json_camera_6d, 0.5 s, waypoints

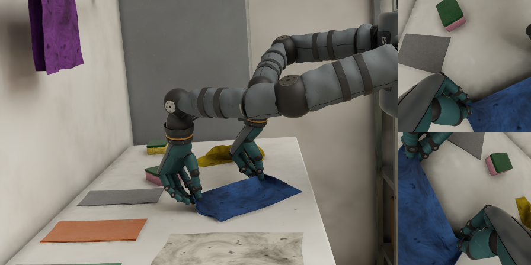R 142 110 1311, 44 89 9, -77 32 55, 0, tips 15 37 125, 22 50 126, 4 49 125, -13 47 122, -27 49 109. L -7 143 1197, 42 90 -11, 53 -34 -78, 0, tips 16 -41 124, 22 -54 127, 4 -51 125, -13 -47 121, -28 -49 109. Camera 401, -8 -98 -19
{"right": {"position": [0.142, 0.110, 1.311], "rotation": [-0.458, 0.313, -0.832, -0.772, 0.323, 0.547], "gripper": 0.000, "thumb": [0.015, 0.037, 0.125], "index": [0.022, 0.050, 0.126], "middle": [0.004, 0.049, 0.125], "ring": [-0.013, 0.047, 0.122], "little": [-0.027, 0.049, 0.109]}, "left": {"position": [-0.007, 0.143, 1.197], "rotation": [0.736, -0.271, 0.620, 0.530, -0.340, -0.777], "gripper": 0.000, "thumb": [0.016, -0.041, 0.124], "index": [0.022, -0.054, 0.127], "middle": [0.004, -0.051, 0.125], "ring": [-0.013, -0.047, 0.121], "little": [-0.028, -0.049, 0.109]}}

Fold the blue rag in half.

{"right": {"position": [0.144, 0.111, 1.311], "rotation": [-0.631, 0.217, -0.745, -0.666, 0.343, 0.663], "gripper": 0.000, "thumb": [0.017, 0.053, 0.120], "index": [0.020, 0.039, 0.121], "middle": [0.004, 0.045, 0.123], "ring": [-0.013, 0.047, 0.122], "little": [-0.027, 0.049, 0.109]}, "left": {"position": [-0.007, 0.143, 1.197], "rotation": [0.736, -0.271, 0.620, 0.530, -0.339, -0.777], "gripper": 0.000, "thumb": [0.016, -0.054, 0.119], "index": [0.020, -0.043, 0.123], "middle": [0.004, -0.046, 0.123], "ring": [-0.013, -0.047, 0.121], "little": [-0.028, -0.050, 0.109]}}
